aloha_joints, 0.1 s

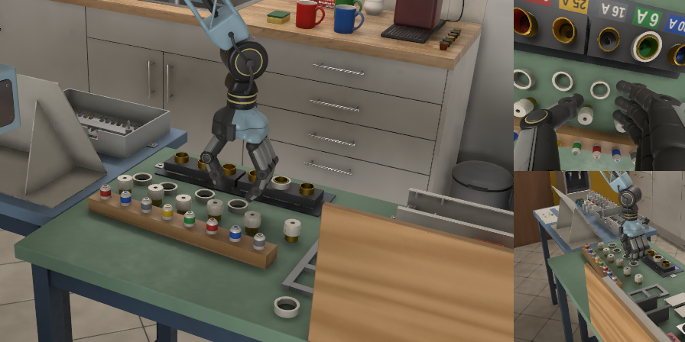R joints -14 71 -29 89 53 35 33, 769 -80 65, 0 0 -100, 23 -97 0, 55, tips 0 -40 176, 30 37 178, 0 38 178, -30 38 178. Torso joints 783. Camera -410 -792 742, 79 45 -43, 51 -86 5
[-0.236, 1.232, -0.505, 1.546, 0.920, 0.613, 0.570, 0.36, 0.000, -0.040, 0.176, 0.030, 0.037, 0.178, 0.000, 0.038, 0.178, -0.030, 0.038, 0.178, 0.783]

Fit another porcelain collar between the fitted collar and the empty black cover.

[-0.234, 1.239, -0.503, 1.539, 0.920, 0.611, 0.570, 0.36, 0.000, -0.040, 0.176, 0.030, 0.037, 0.178, 0.000, 0.038, 0.178, -0.030, 0.038, 0.178, 0.783]
